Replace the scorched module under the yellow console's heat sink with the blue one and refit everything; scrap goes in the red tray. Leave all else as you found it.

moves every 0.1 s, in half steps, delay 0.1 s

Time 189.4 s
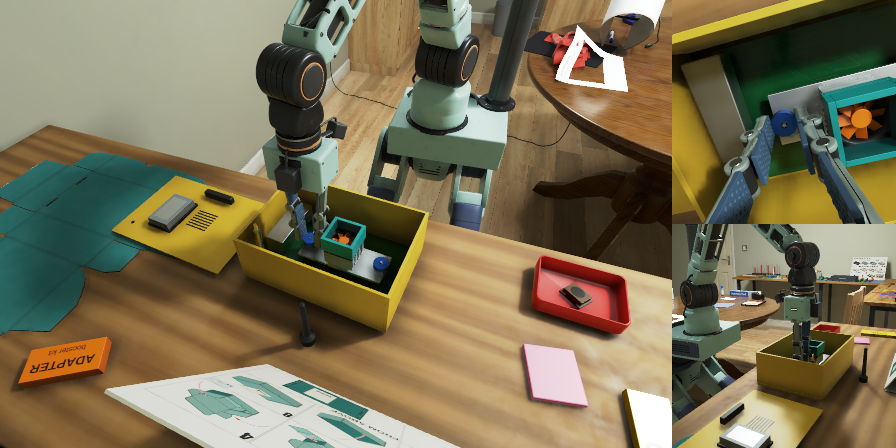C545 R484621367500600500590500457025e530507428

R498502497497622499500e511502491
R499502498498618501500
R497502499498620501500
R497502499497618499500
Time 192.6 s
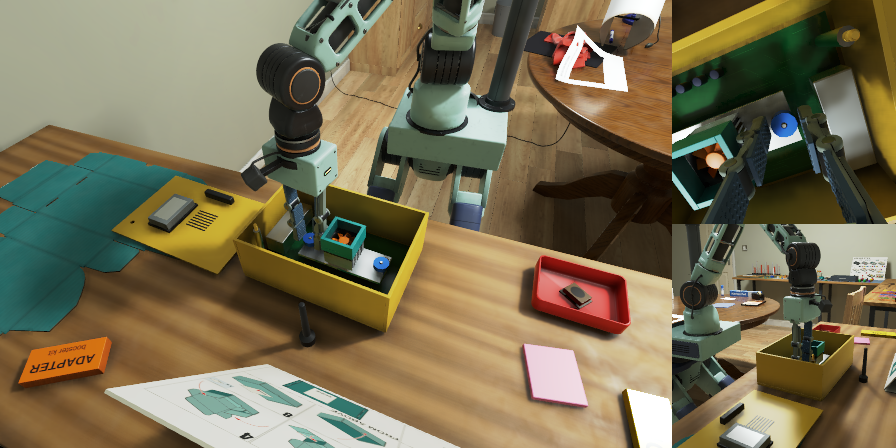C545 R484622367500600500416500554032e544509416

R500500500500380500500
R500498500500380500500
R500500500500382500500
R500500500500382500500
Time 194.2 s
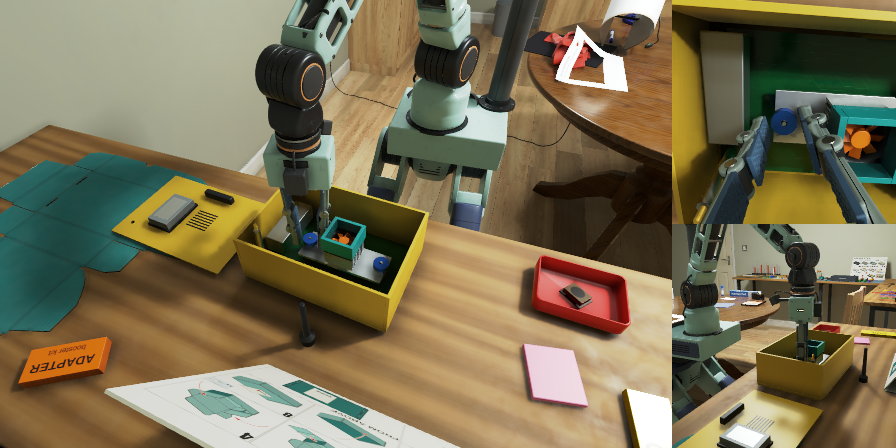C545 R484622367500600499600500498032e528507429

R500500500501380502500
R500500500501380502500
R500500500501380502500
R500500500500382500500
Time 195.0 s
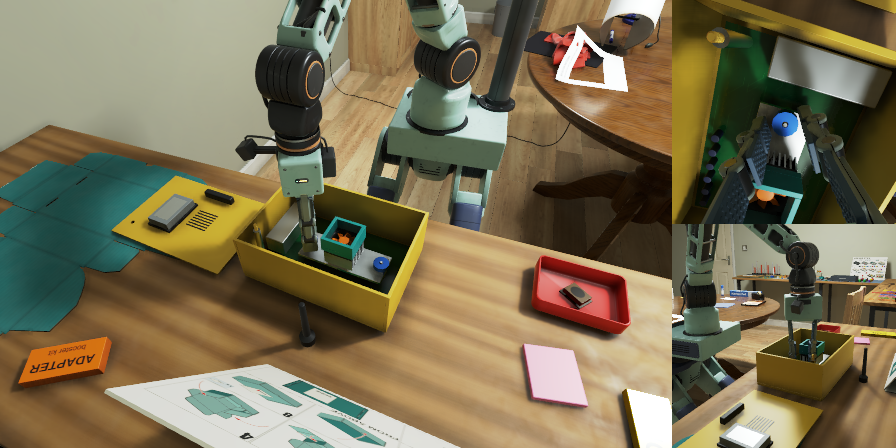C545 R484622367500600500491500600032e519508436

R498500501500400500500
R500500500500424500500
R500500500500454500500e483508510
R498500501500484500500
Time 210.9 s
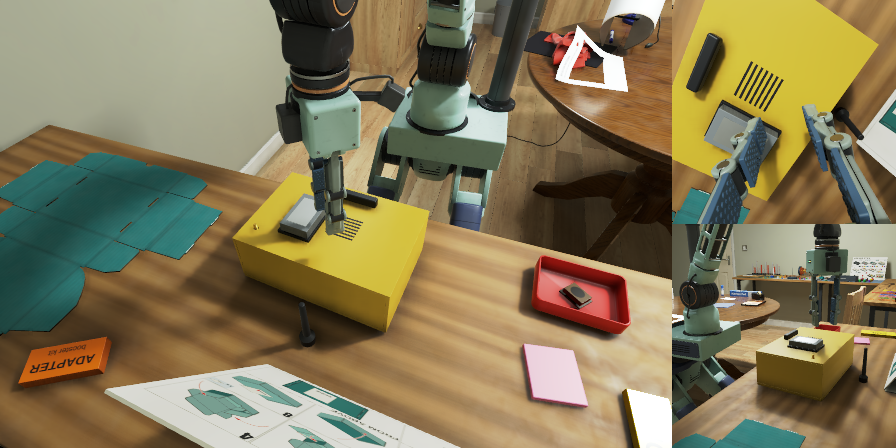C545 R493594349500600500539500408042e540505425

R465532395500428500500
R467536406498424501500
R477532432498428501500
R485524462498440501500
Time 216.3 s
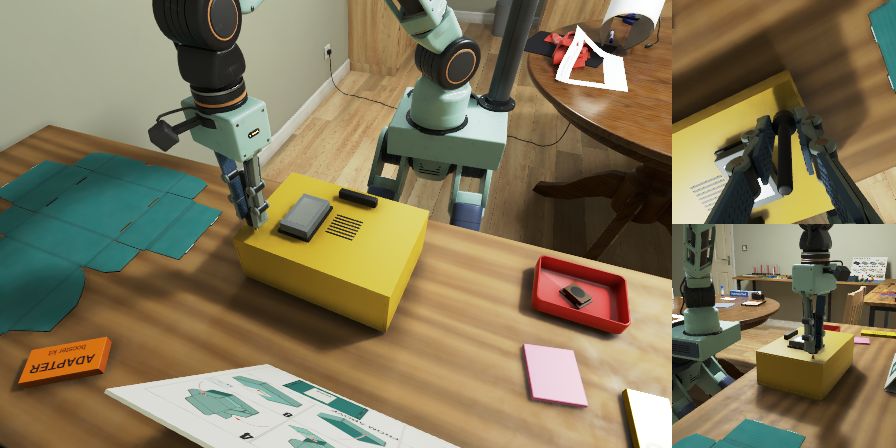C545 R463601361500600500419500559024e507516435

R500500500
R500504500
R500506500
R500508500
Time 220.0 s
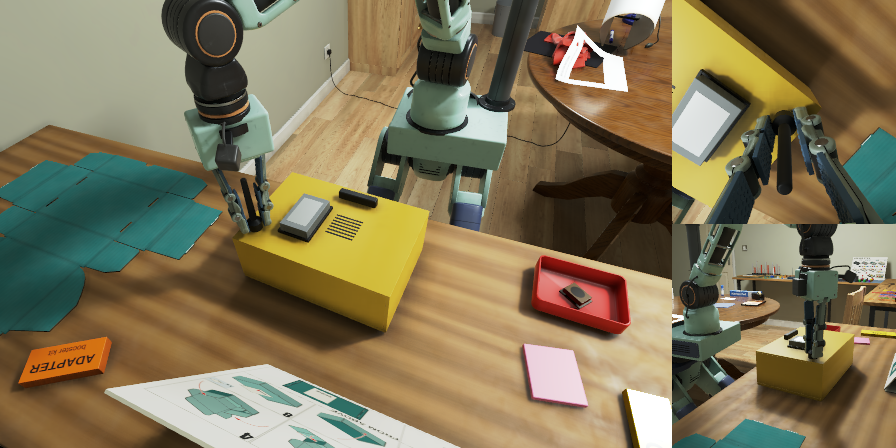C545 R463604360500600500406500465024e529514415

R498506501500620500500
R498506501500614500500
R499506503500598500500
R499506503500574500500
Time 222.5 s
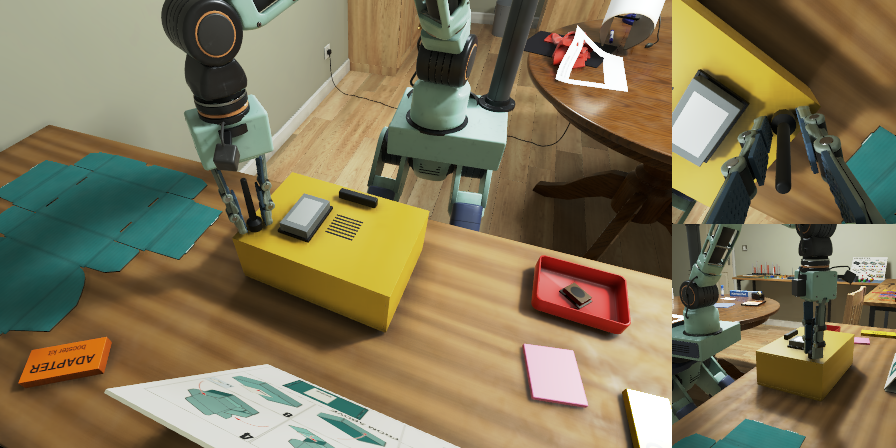C545 R463604361500600500416500446030e528514416

R500500500498380501500
R500500500498380501500
R500500500501380502500
R500500500501378502500
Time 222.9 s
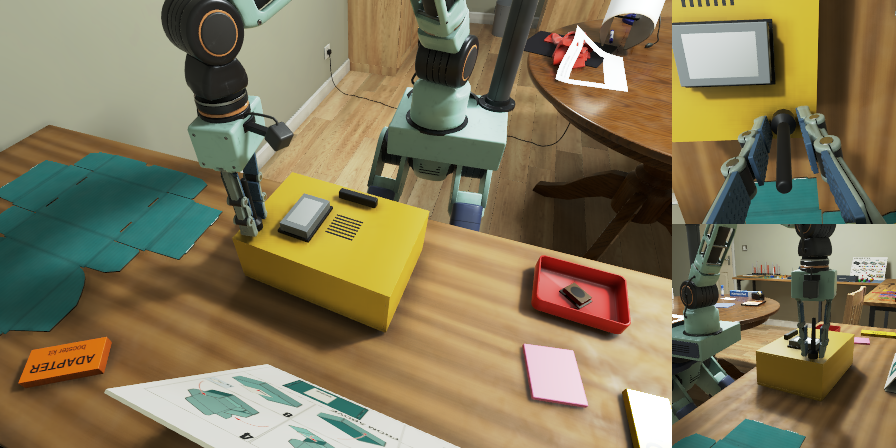C545 R463604361500600500488500401030e525513420

R500500500500382500500
R500498500500384500500
R500500500500380500500
R500500500501380502500
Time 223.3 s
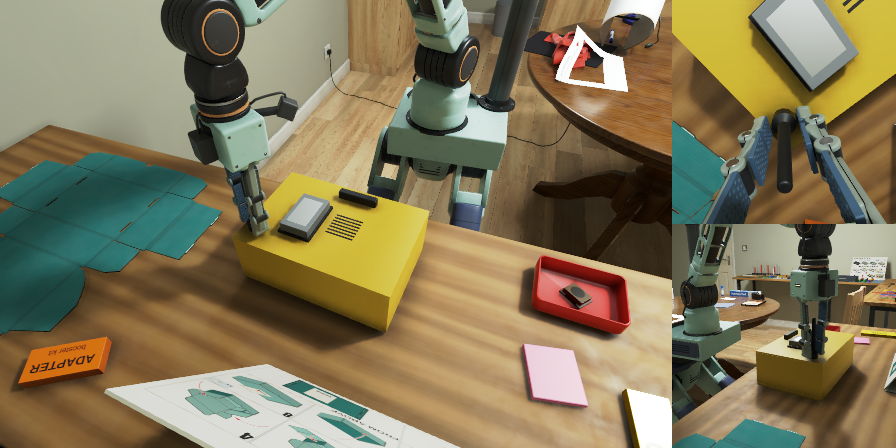C545 R463604361500600500562500422030e522513423

R500500500501382502500
R500500500500382500500
R498500501500382500500
R500500500501380502500
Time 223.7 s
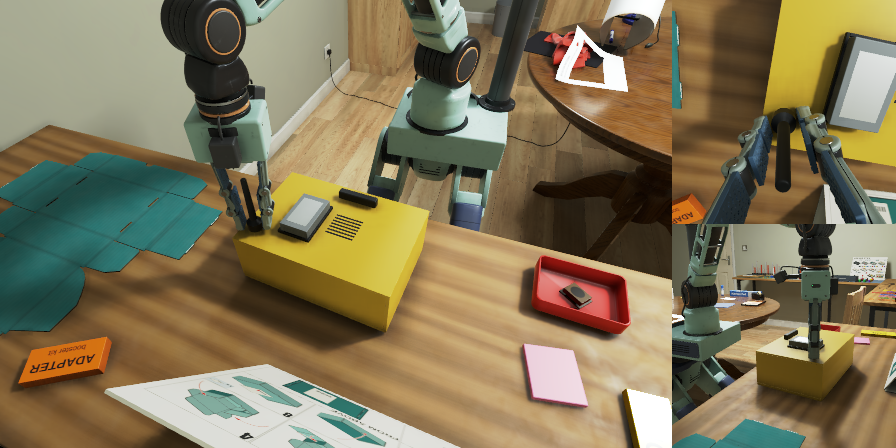C545 R463604361500600500599500511030e518513426

R502500499501380502500
R500500500500382500500
R498500501500380500500e476506518
R500500500501382502500
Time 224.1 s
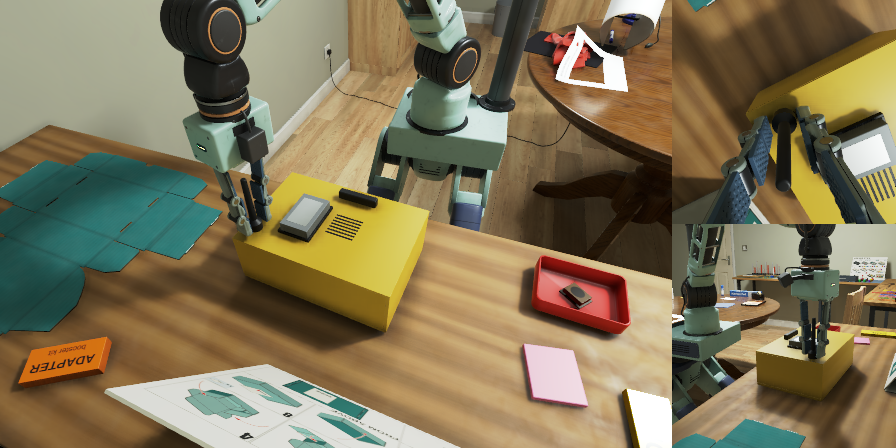C545 R463604361500600500552500585030e514514429

R500500500501382502500
R500500500500380500500
R500500500500384500500
R500500500500400500500
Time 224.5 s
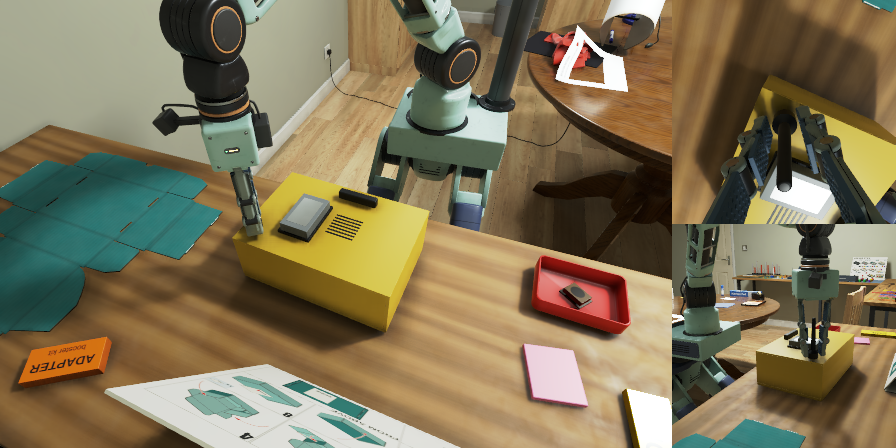C545 R463604361500600500477500597030e510515433

R500500500501420502500
R500500500500454500500
R502500499500482500500
hold
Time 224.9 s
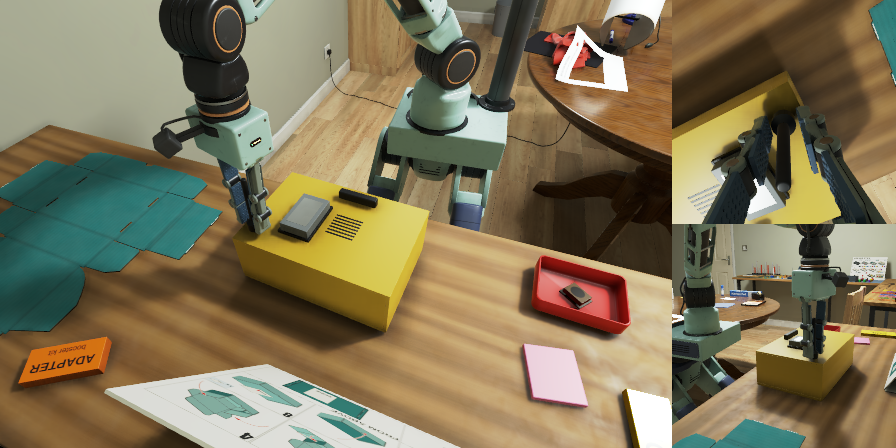C545 R463604361500600500420500560030e507516435

hold
R500500500500502500470
hold
R500500500500500500500
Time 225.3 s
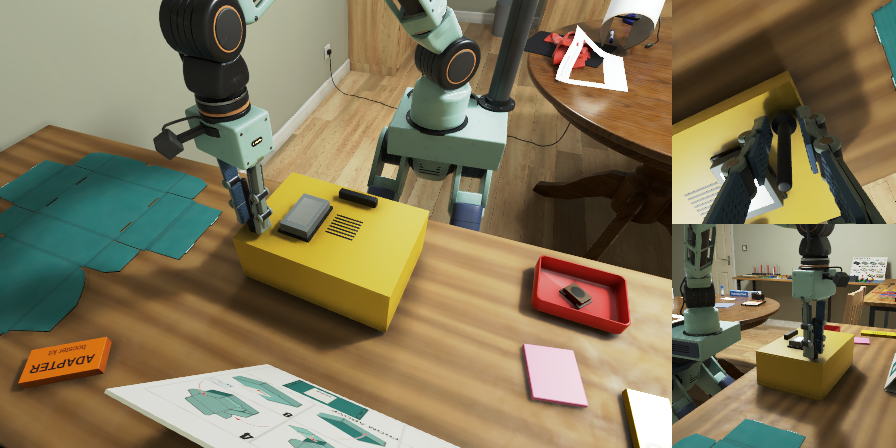C545 R463604361500600500419500559027e507516435

hold
hold
hold
R500500500500518500500
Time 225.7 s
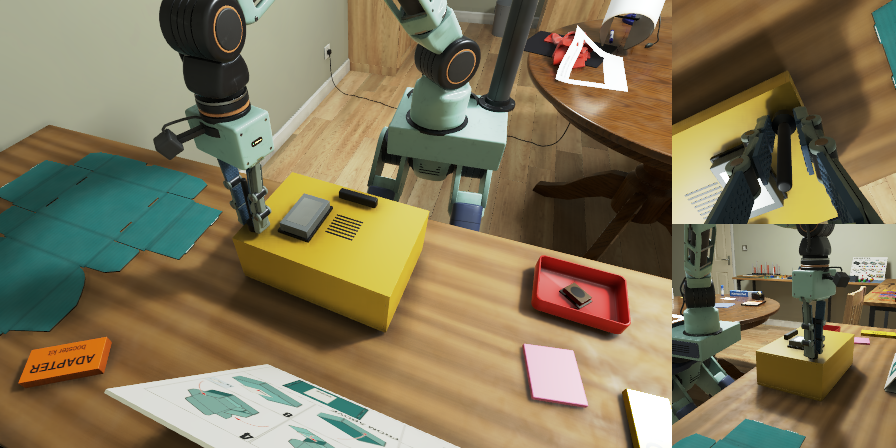C545 R463604361500600500419500559024e507516435

R500500500499564498500
R500500500499604498500
R500500500499618498500
R500500500499616498500
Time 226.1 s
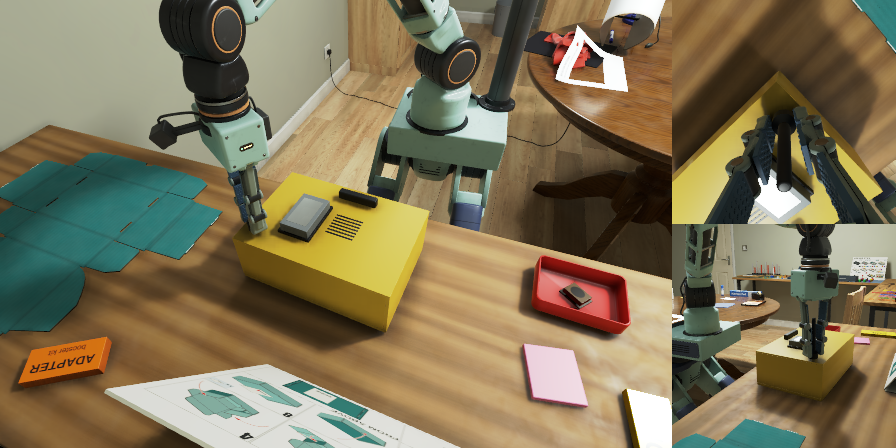C545 R463604361500600500452500588024e509515433

R500500500499618498500
R502500499498622501500
R502502499498618501500
R501502497498620501500
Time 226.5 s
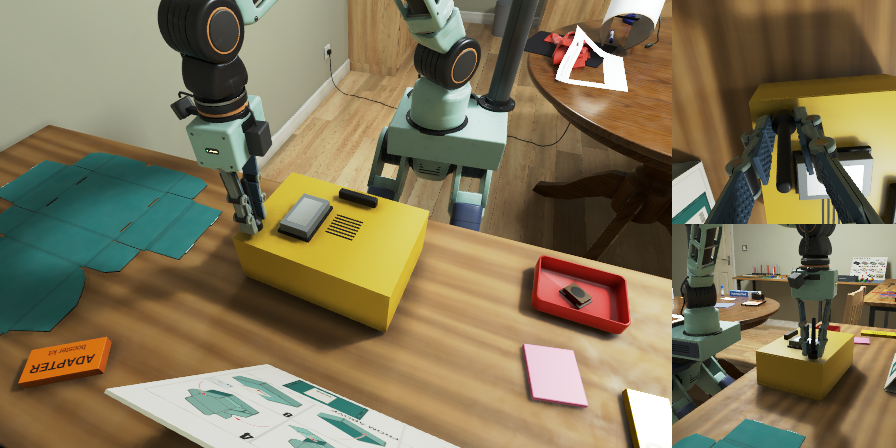C545 R463604361500600500527499596024e514514430

R501502497498618501500
R499502498498620501500
R499502498497618499500
R499502498498618501500
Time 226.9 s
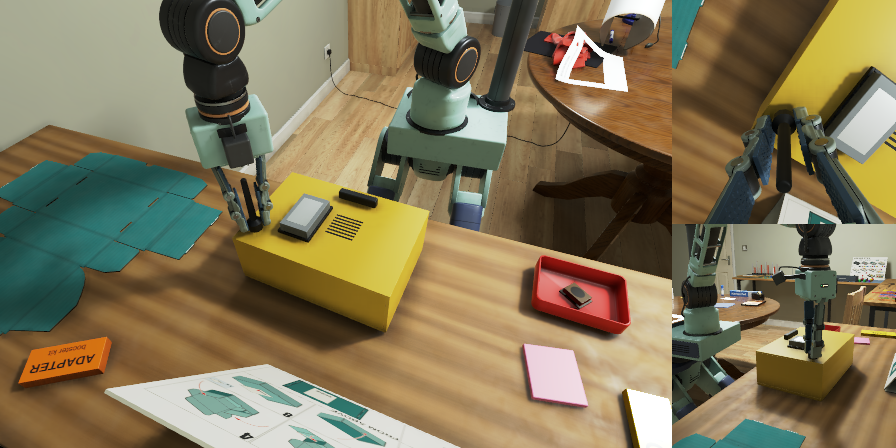C545 R463604361500600501596500528024e518513426

R499502498500620500500
R499502498500620500500
R499502498500620500500e510500490
R499502498499620498500
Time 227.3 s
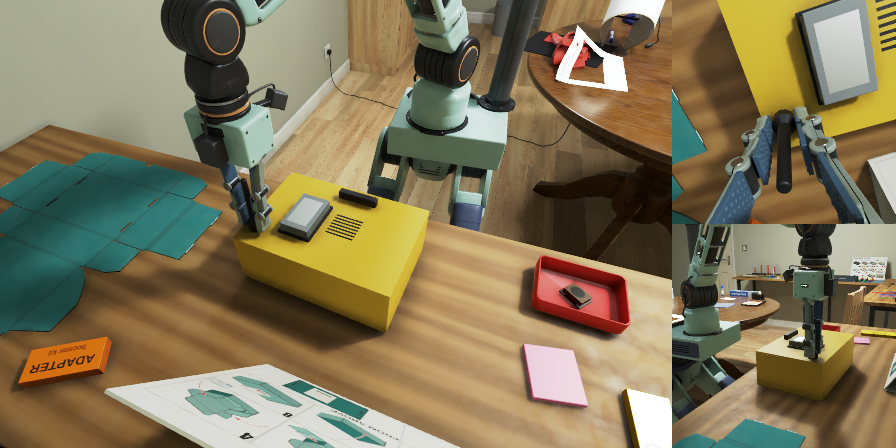C545 R463604361500600500582500443024e521513423

R499502498499618498500
R497502499498618501500
R497502499498618501500
R497502499498618501500
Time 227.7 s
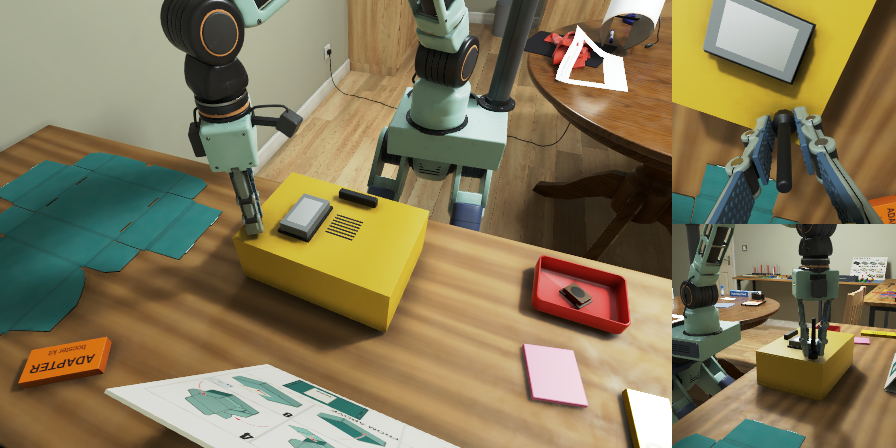C545 R463604361500600500506500400024e524513420

R497502499498620501500
R498504501500618500500
R498504501500618500500
R498504501500620500500
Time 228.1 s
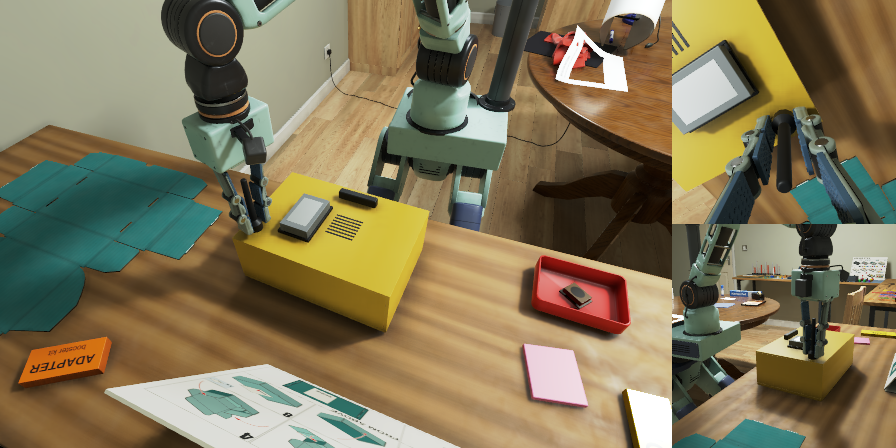C545 R463604361500600500434500425024e528514417

R498504501500618500500
R498504501500620500500
R498504501500620500500
R501504502500612500500
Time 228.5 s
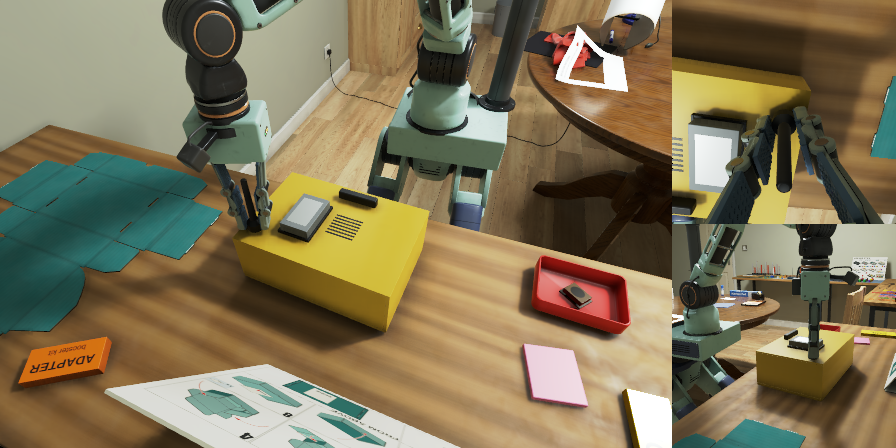C545 R463604361500600500401500515023e531515413

R501504502500592500500
R501504502500562500500
R501504502500532500500
hold
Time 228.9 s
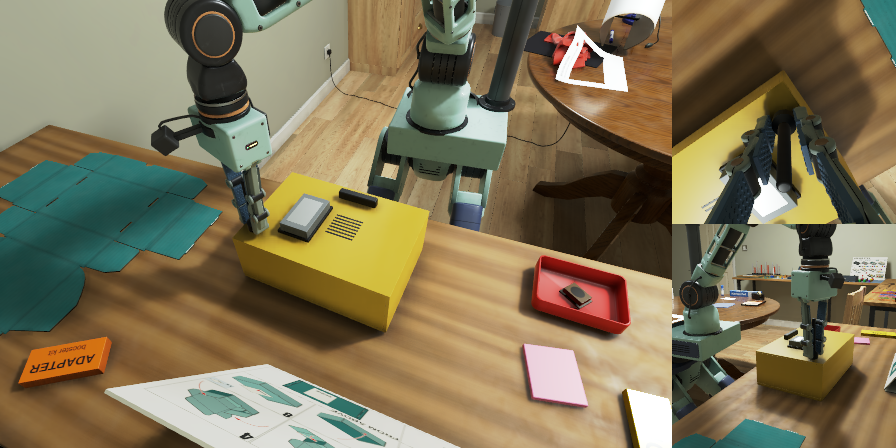C545 R463604361500600500430500571023e534516409

hold
R501504502500498500510
R501504502500498500507
hold
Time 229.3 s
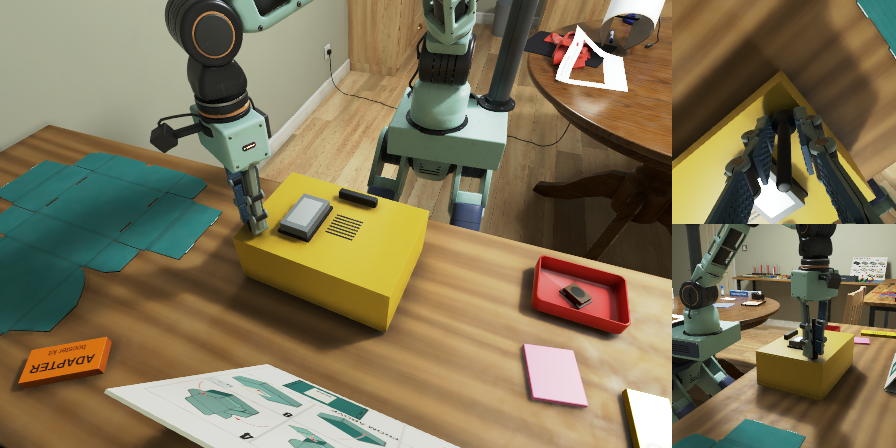C545 R463604361500600500436500577025e535516409

R500500500
R500500500500496500500
R500500500500460500500
R500500500500414500500
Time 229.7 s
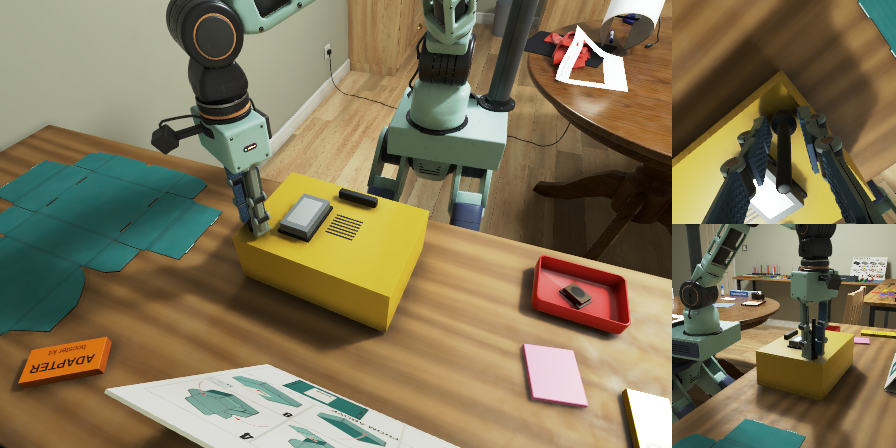C545 R463605361500600500435500576031e535516409

R500500500500388500500
R500500500500382500500
R500498500500380500500
R500498500500380500500
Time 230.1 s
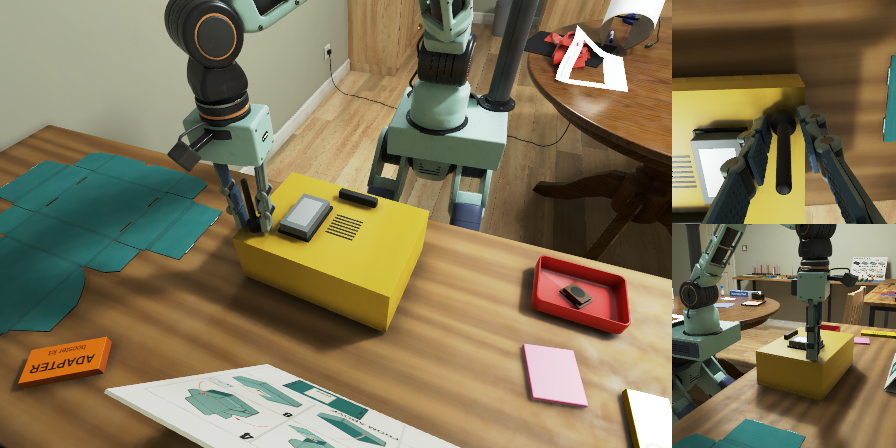C545 R463605361500600500403500522031e531515413

R500500500500378500500
R500500500500380500500
R500500500500382500500
R499500498500380500500
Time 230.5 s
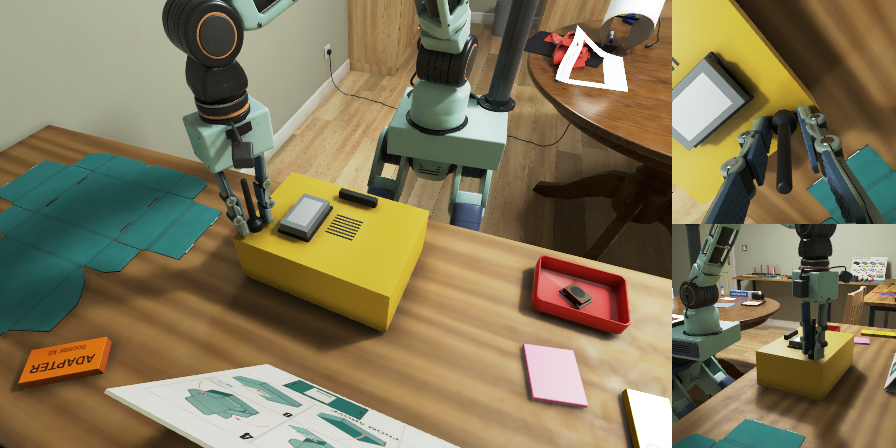C545 R463605361500600500429500429031e528514417

R499500498500382500500
R500500500500380500500
R500498500498382501500
R500500500498380501500
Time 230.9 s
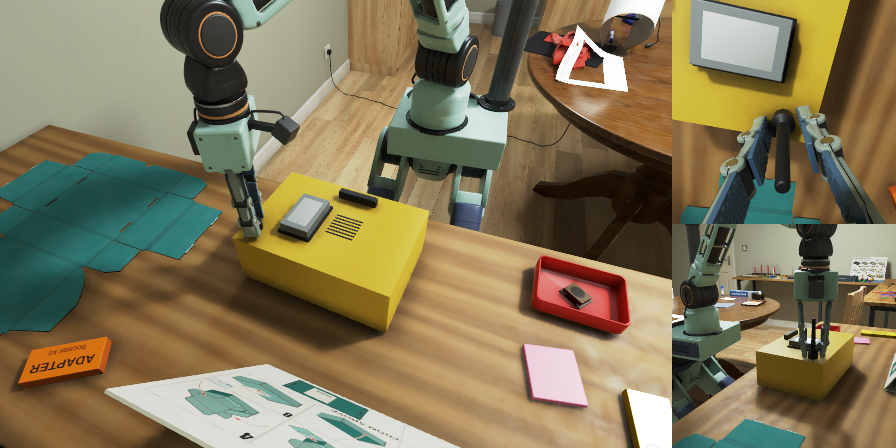C545 R463605361500600500512500401031e524513420

R500500500501380502500
R500500500501382502500
R500500500500378500500
R501500502500378500500
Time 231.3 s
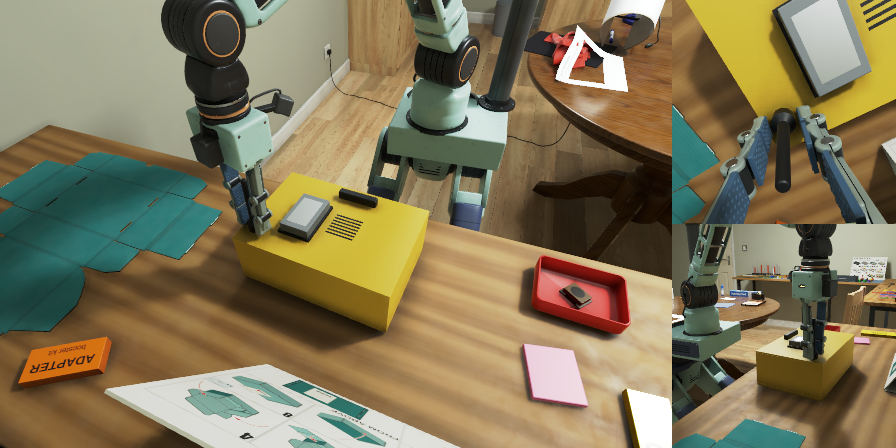C545 R463605361500600500584500446031e521513424

R500500500501380502500
R500498500501380502500e479504519
R500500500500382500500
R498500501500384500500
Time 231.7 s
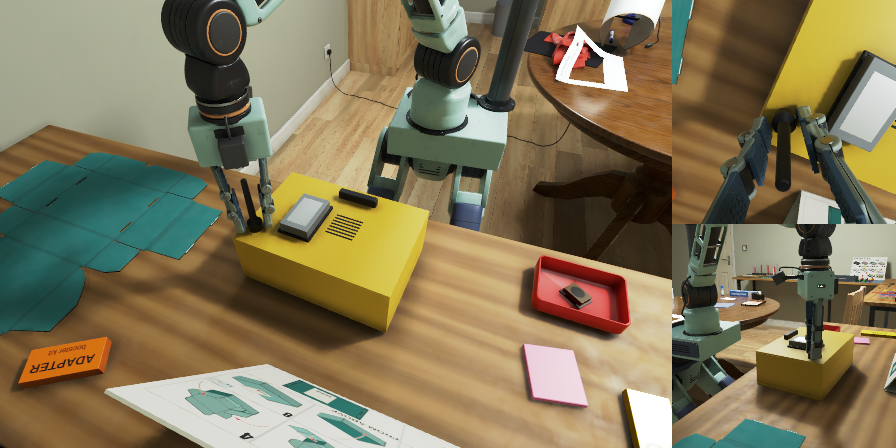C545 R463605361500600500594500534031e517513427

R500500500501382502500
R500500500501380502500
R500500500500380500500
R500500500500380500500
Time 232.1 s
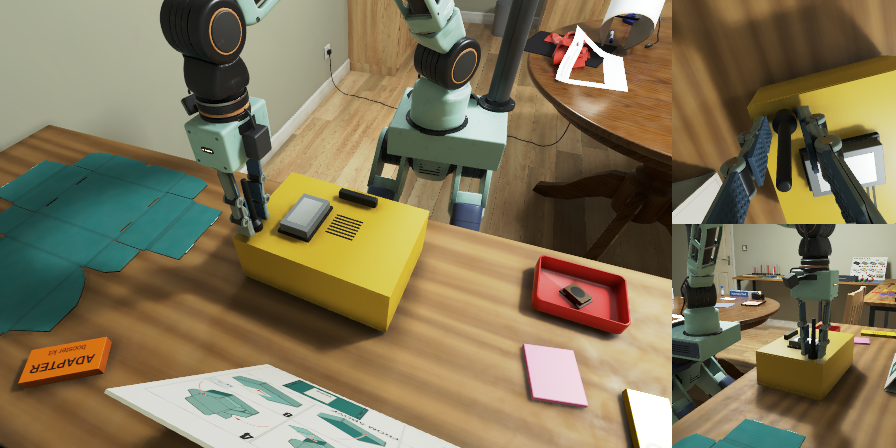C545 R463605361500600500533500594031e513514431

R500500500501382502500
R500500500501382502500
R500500500500400500500
R500500500500422500500
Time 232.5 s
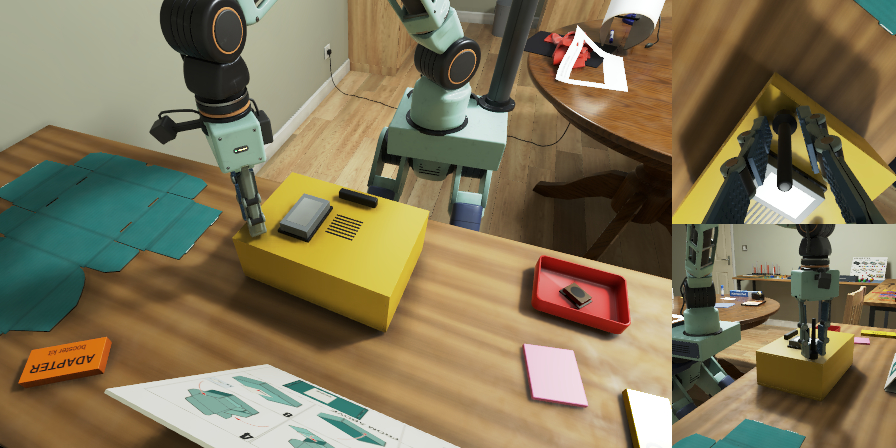C545 R463605361500600500447500585031e509515434

R500500500500454500500
hold
R500500500500498500500
hold
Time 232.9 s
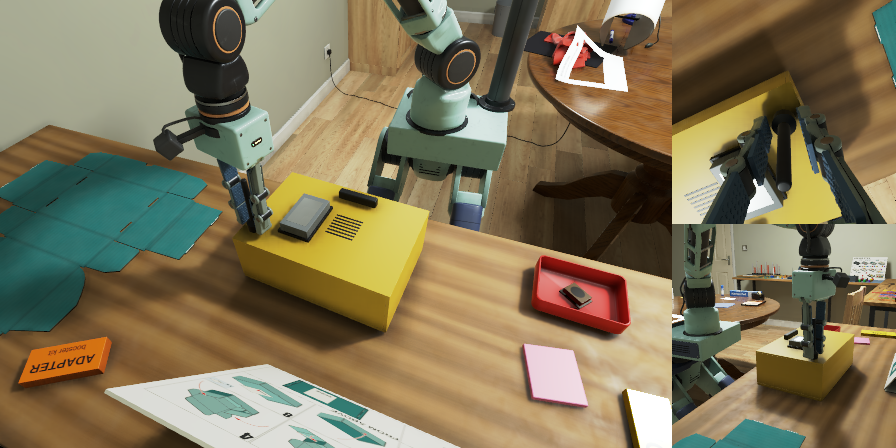C545 R463605361500600500419500559031e507516435

R500500500500500500469
hold
hold
hold
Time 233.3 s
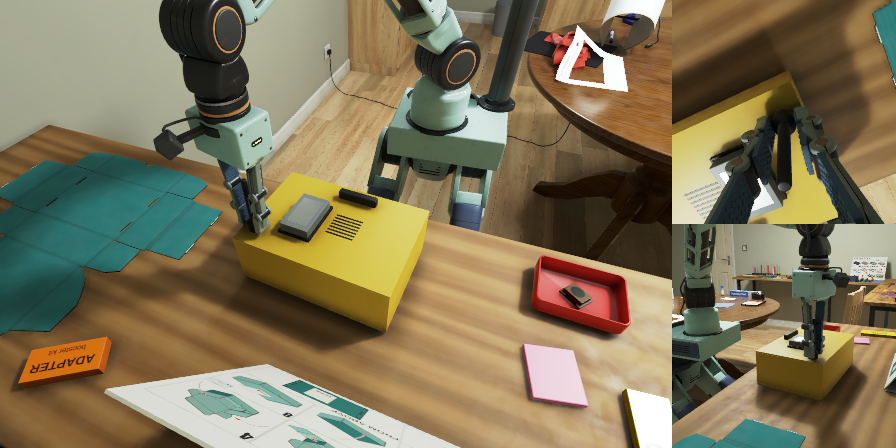C545 R463605361500600500419500559024e507516435

hold
hold
R500500500500504500500
R500500500500540500500
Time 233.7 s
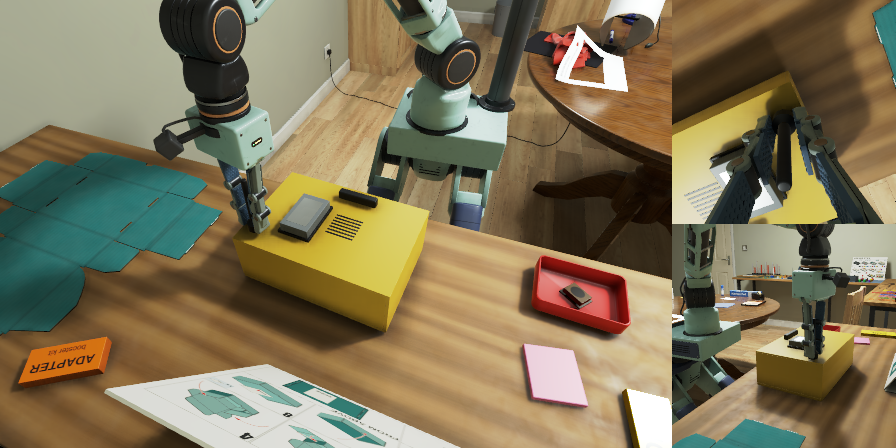C545 R463605361500600500419500559022e507516435

R500500500500584500500
R500500500500608500500
R500502500499614498500
R500502500499616498500
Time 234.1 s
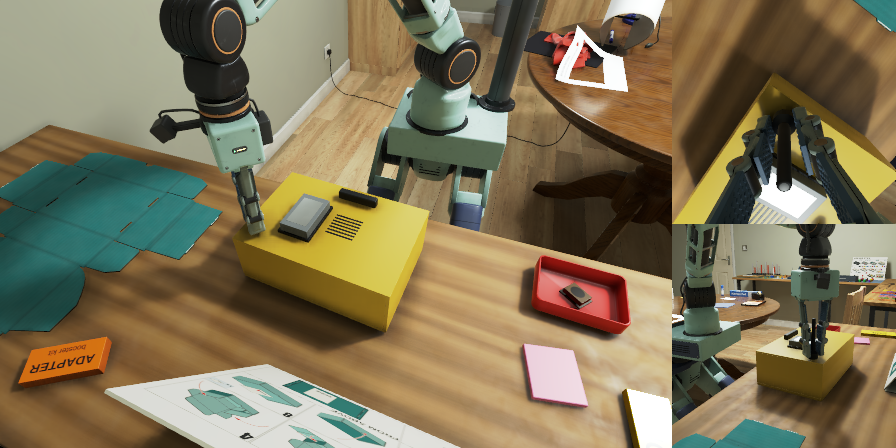C545 R463605361500600500469500595022e510515433

R500502500499614498500
R501502497497612499500
R501502497498616501500
R501502497498616501500
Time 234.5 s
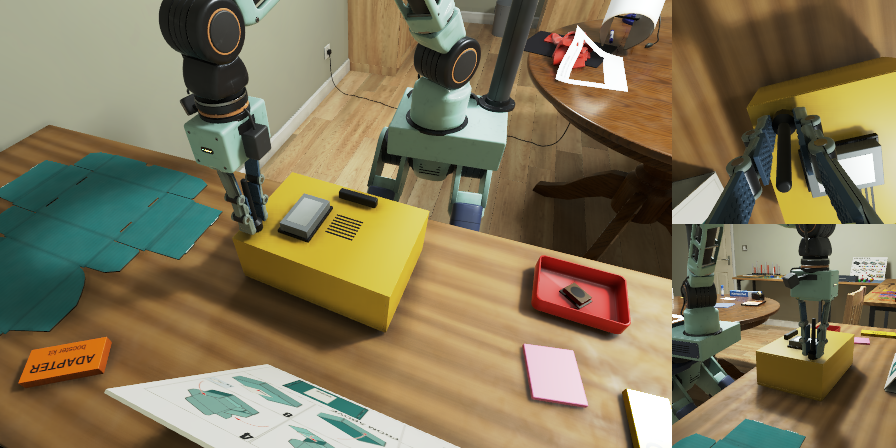C545 R463605361500600500552500585022e514514430

R501502497498616501500
R499502498498614501500
R499502498498612501500
R499502498498612501500
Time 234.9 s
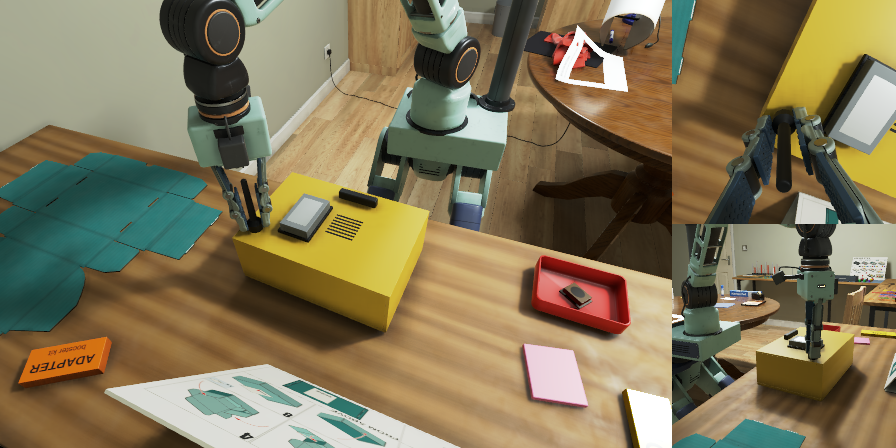C545 R463605361500600501599500516022e518513426

R499502498498614501500
R499502498498614501500
R499502498498616501500
R499502498498614501500e509498492
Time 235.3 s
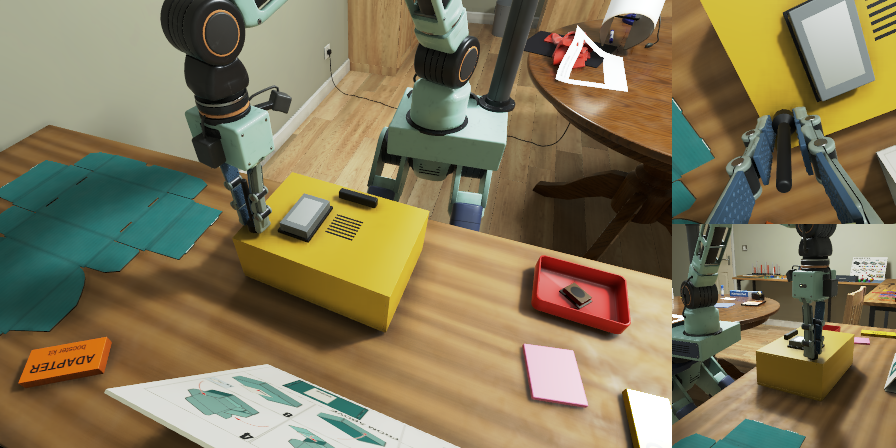C545 R463605361500600501583500444022e521513423

R499502498498614501500
R499502498498614501500
R497502499498614501500
R497504499498614501500
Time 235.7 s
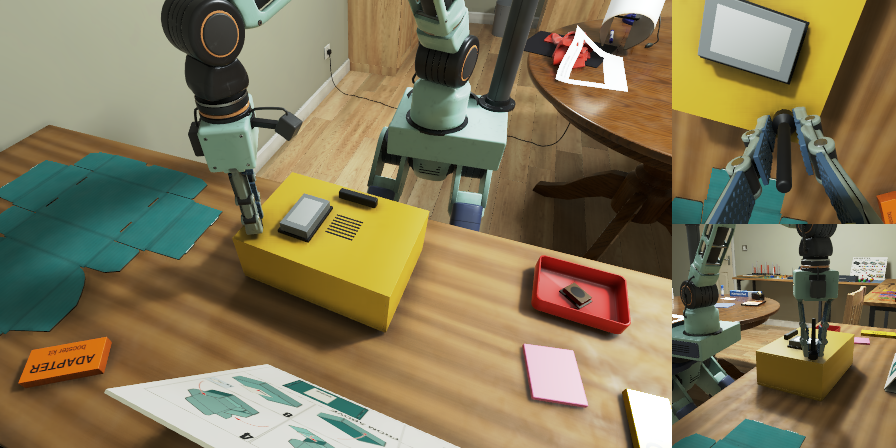C545 R463604361500600501501501400022e524513421

R497504499498616501500
R497504499498614501500
R498504501498614501500
R498504501498592501500
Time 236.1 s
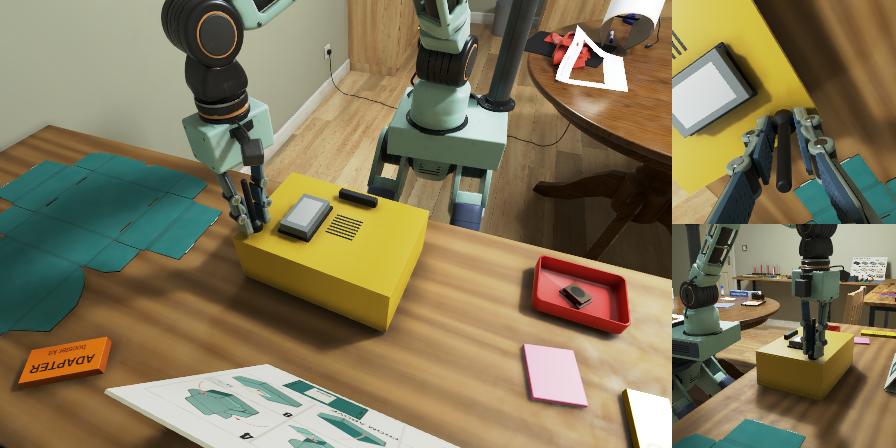C545 R463604361500600501425501434022e527514417

R498504501498568501500
R498504501500554500500
R498504501500552500500
R498504501500550500500
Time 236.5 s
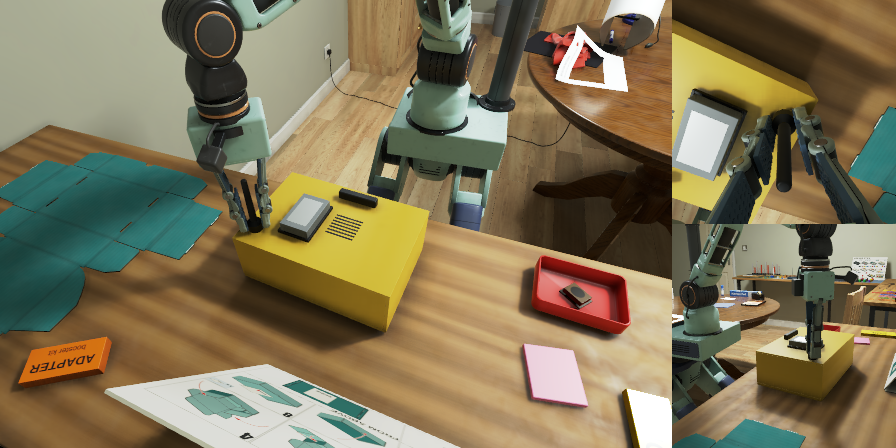C545 R463604361500600500402500480022e529514415

R500504500500552500500
R500504500500550500500
R500504500500550500500
R500504500500552500500
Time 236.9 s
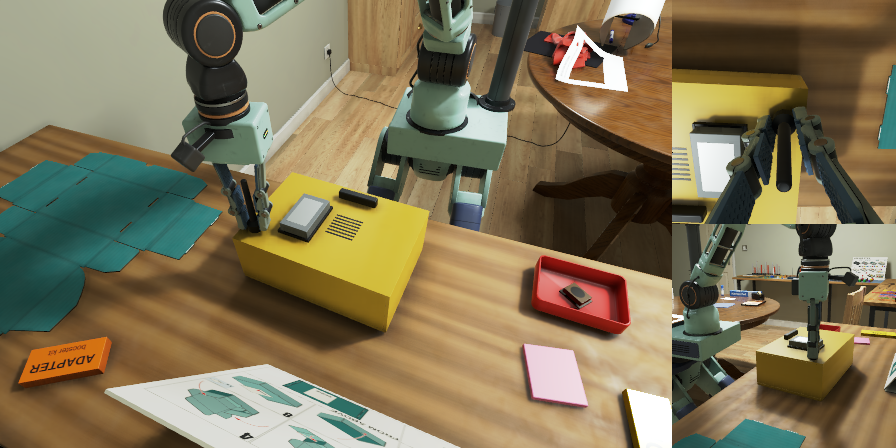C545 R463604361500600500402500518022e531515413

R500504500500552500500
R500504500500540500500
R500500500500494500500
hold
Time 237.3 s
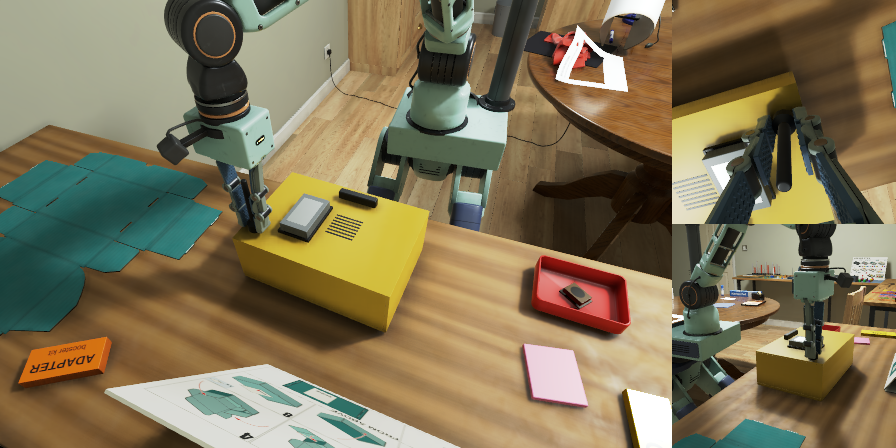C545 R463604361500600500411500546023e533516411

hold
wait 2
R500500500500496500531
hold
R500500500500498500500
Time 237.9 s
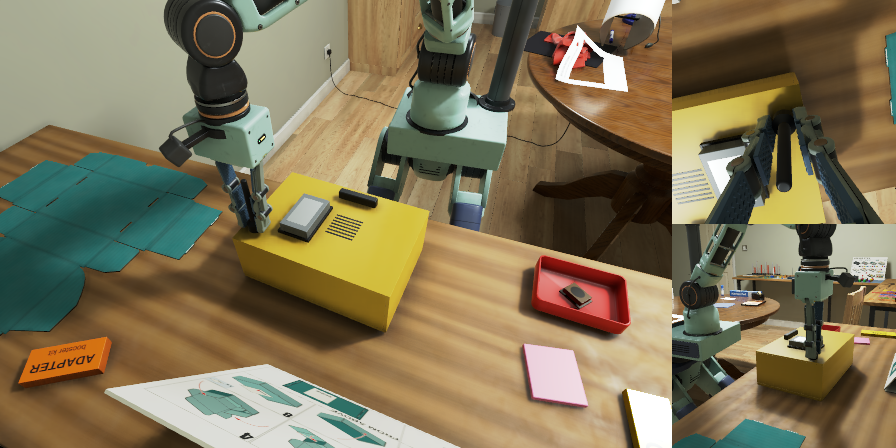C545 R463604361500600500408500540022e532515412

hold
hold
hold
R500498500
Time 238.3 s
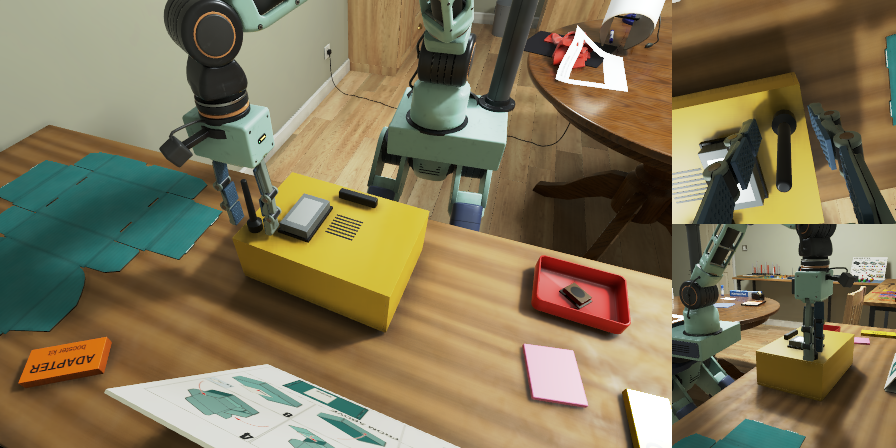C545 R463604361500600500408500539054e532515412

R500482500
R500460500
R501430502500498500500
R504406507500492500500
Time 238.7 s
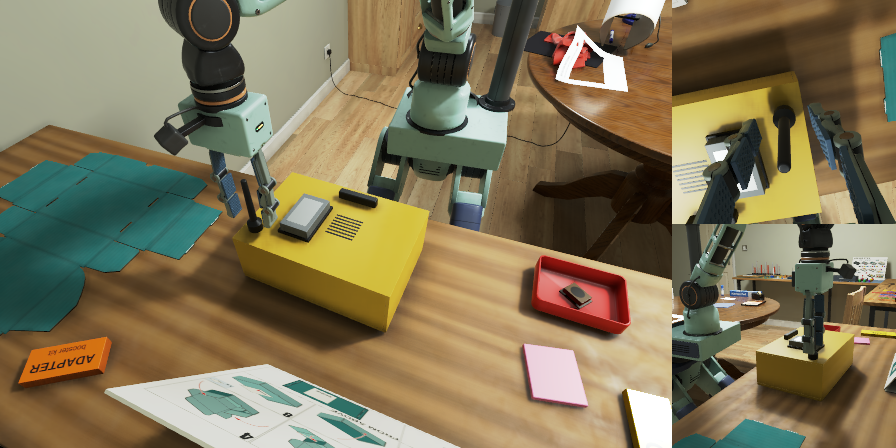C545 R463598361500600500408500538054e533515413

R512392516500476500500
R525392527500460500500
R540404542500436500500
R553416555502412499500
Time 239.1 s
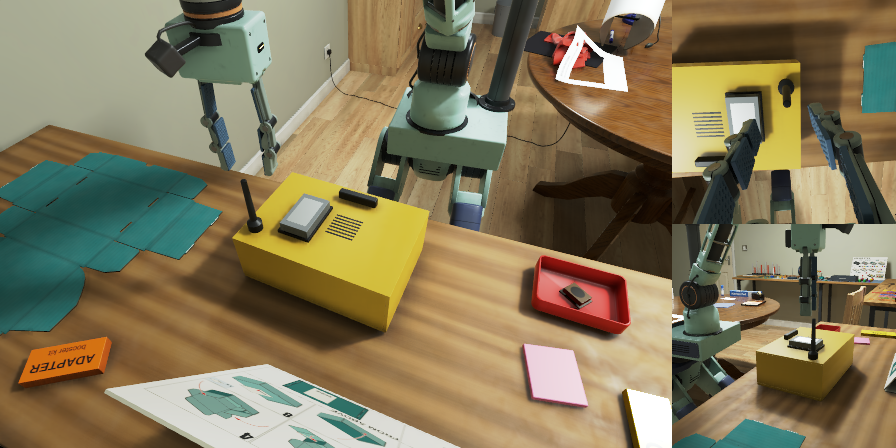C545 R467576365499600499401500516054e535510419

R559442566503400501500
R561468566503396501500
R553496555502412499500
R537514541502434499500
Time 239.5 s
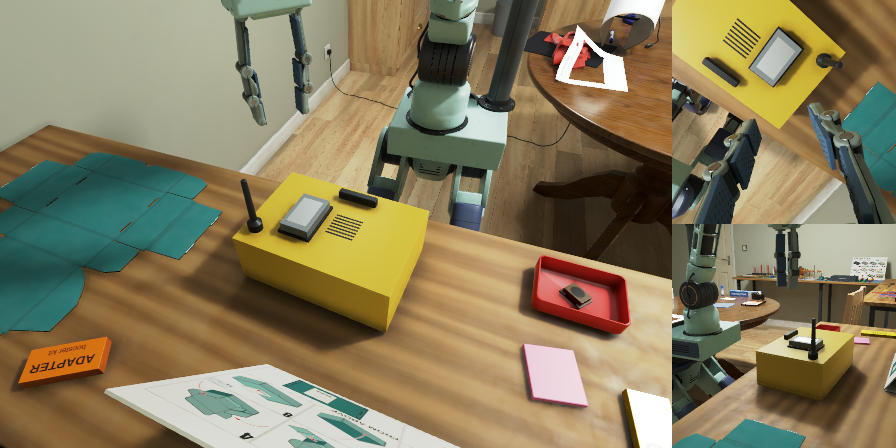C545 R479565378499600499416499446054e543500437

R521516525502462499500
hold
hold
hold
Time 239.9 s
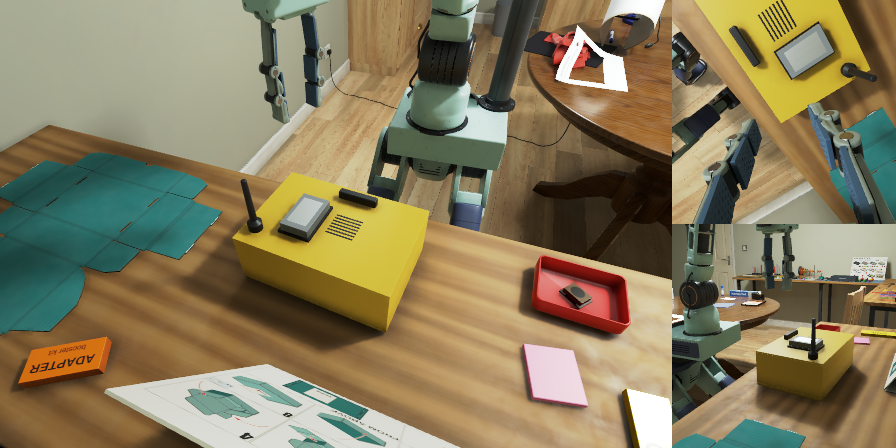C545 R483567383499600499431499428054e547498445

hold
hold
hold
hold
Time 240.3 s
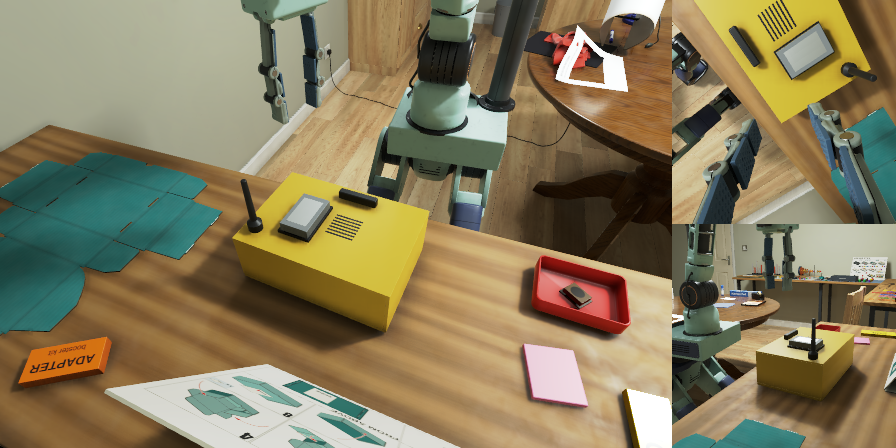C545 R483567383500600500430500428054e547498444

hold
hold
hold
hold
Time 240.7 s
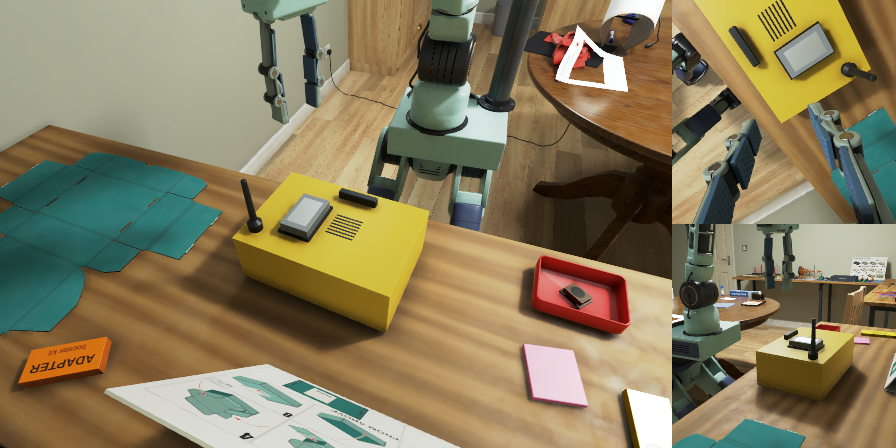C545 R483567383500600500430500428054e547498444

done
